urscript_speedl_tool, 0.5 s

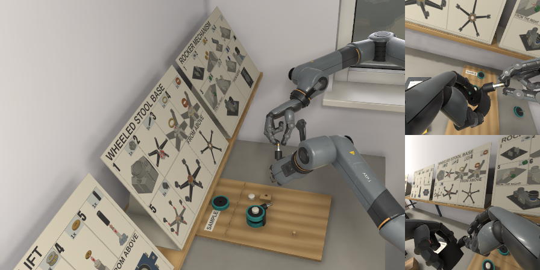R 153 824 1071, -11 69 -72, -99 -7 9, 6, tips 18 36 124, 25 63 124, 6 54 121, -13 42 59. L 171 870 995, 31 67 68, 89 -45 4, 41, tips 18 -16 124, 26 -75 125, 6 -72 124, -14 -43 56. Base. Camera 1956, -6 59 81, 100 10 0

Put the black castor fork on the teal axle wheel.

speedl(in_tool([0.157, 0.003, -0.125, -0.10, -0.54, 0.06]), a=5) # right
rq_move(171) # right
set_thumb([-0.002, -0.024, -0.001]) # right
set_index([0.002, 0.014, -0.001]) # right
set_middle([0.000, 0.029, 0.004]) # right
set_ring([0.000, -0.001, 0.017]) # right
speedl(in_tool([-0.004, -0.057, 0.087, 0.20, -0.44, 0.25]), a=5) # left
rq_move(187) # left
set_thumb([-0.001, -0.005, -0.002]) # left
set_index([0.000, 0.000, 0.000]) # left
set_middle([0.000, 0.002, -0.002]) # left
set_ring([0.000, 0.000, 0.002]) # left
set_base([0.000, 0.000, 0.000])
